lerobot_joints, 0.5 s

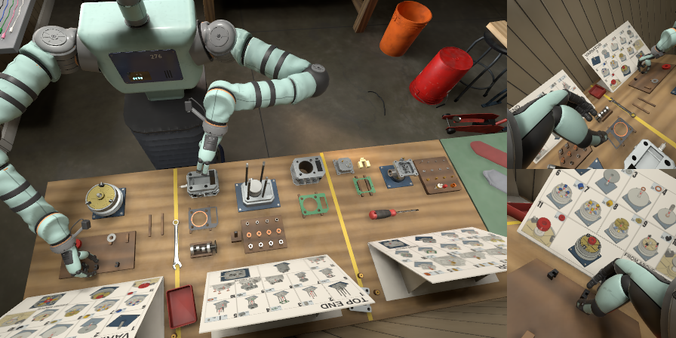R joints 88 51 -127 76 -4 -10 159, 610 -255 30, 7 30 -95, 100 -4 6, 14, tips 13 21 104, 13 57 106, 6 37 62. L joints 65 72 -45 137 92 -87 102, 407 135 279, -5 -26 -97, -98 17 0, 30, tips 13 -18 105, 18 -61 105, 4 -60 105. Torso joints 278. Base. Camera 775 202 965, -43 10 -89, 14 99 5
{"right_j1.pos": 88.0, "right_j2.pos": 51.0, "right_j3.pos": -127.2, "right_j4.pos": 75.7, "right_j5.pos": -4.2, "right_j6.pos": -10.1, "right_j7.pos": 158.5, "right_grip.pos": 17, "right_thumb_x.pos": 12.9, "right_thumb_y.pos": 20.7, "right_thumb_z.pos": 104.2, "right_index_x.pos": 12.6, "right_index_y.pos": 57.2, "right_index_z.pos": 105.7, "right_middle_x.pos": 5.5, "right_middle_y.pos": 36.6, "right_middle_z.pos": 62.1, "left_j1.pos": 65.3, "left_j2.pos": 72.4, "left_j3.pos": -44.6, "left_j4.pos": 137.4, "left_j5.pos": 92.0, "left_j6.pos": -87.3, "left_j7.pos": 101.7, "left_grip.pos": 37, "left_thumb_x.pos": 13.3, "left_thumb_y.pos": -18.2, "left_thumb_z.pos": 104.8, "left_index_x.pos": 17.7, "left_index_y.pos": -60.8, "left_index_z.pos": 105.2, "left_middle_x.pos": 3.5, "left_middle_y.pos": -60.4, "left_middle_z.pos": 105.1, "t1.pos": 277.5, "forward.pos": 0.0, "left.pos": 0.0, "turn_left.pos": 0.0}

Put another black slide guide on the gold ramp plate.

{"right_j1.pos": 86.3, "right_j2.pos": 51.2, "right_j3.pos": -124.9, "right_j4.pos": 75.1, "right_j5.pos": 0.5, "right_j6.pos": -10.2, "right_j7.pos": 152.2, "right_grip.pos": 16, "right_thumb_x.pos": 12.8, "right_thumb_y.pos": 21.6, "right_thumb_z.pos": 104.2, "right_index_x.pos": 12.5, "right_index_y.pos": 55.2, "right_index_z.pos": 105.2, "right_middle_x.pos": 5.5, "right_middle_y.pos": 36.8, "right_middle_z.pos": 61.8, "left_j1.pos": 65.2, "left_j2.pos": 72.3, "left_j3.pos": -44.7, "left_j4.pos": 137.4, "left_j5.pos": 91.9, "left_j6.pos": -87.2, "left_j7.pos": 101.7, "left_grip.pos": 37, "left_thumb_x.pos": 13.1, "left_thumb_y.pos": -18.2, "left_thumb_z.pos": 104.9, "left_index_x.pos": 17.7, "left_index_y.pos": -60.4, "left_index_z.pos": 105.3, "left_middle_x.pos": 3.5, "left_middle_y.pos": -61.1, "left_middle_z.pos": 105.3, "t1.pos": 278.0, "forward.pos": 0.0, "left.pos": -0.2, "turn_left.pos": 0.0}
